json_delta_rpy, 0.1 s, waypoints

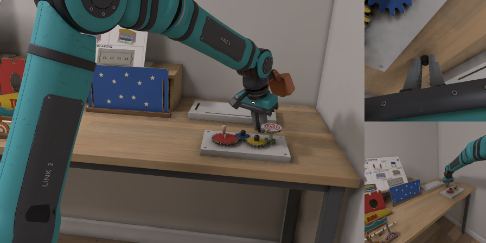R 784 -332 807, 29 -13 -95, 42 91 0, 14. Camera -252 -441 1210, 88 31 -36, 34 -94 2

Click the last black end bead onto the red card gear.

{"arm": {"position": {"x": -13.5, "y": 14.0, "z": 21.3}, "rotation": {"roll": 0.4, "pitch": 0.6, "yaw": -0.5}, "grip": 0.00}}
